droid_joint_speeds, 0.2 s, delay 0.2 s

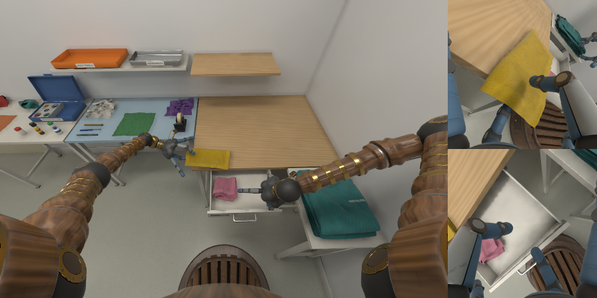R joints 50 88 -141 139 22 -69 -65, 450 -223 863, 37 -1 -93, -93 5 -37, 57, tips 0 -38 179, 146 0 157, 0 38 179, -144 0 159. L joints 42 56 -96 42 -45 76 -115, 721 209 802, -8 -88 -47, -5 -47 88, 42, tips 0 31 179, 146 0 158, 0 -31 179, -146 0 158. Torso joints 421. Base. Head 0 52. Camera 112 0 1659, 61 0 -79, 0 -100 0

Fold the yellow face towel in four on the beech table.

[0.00, 0.00, 0.00, 0.00, 0.00, 0.00, 0.00, 0.71, 0.000, 0.000, 0.000, 0.000, 0.000, 0.000, 0.000, 0.000, 0.000, 0.000, 0.000, 0.000, 0.02, 0.00, -0.01, 0.03, -0.01, 0.00, 0.01, 0.86, 0.000, -0.016, -0.008, -0.005, 0.000, 0.005, 0.000, 0.025, -0.010, 0.000, 0.000, 0.000, 0.000, 0.000, 0.000, 0.00, 0.00, 0.00]
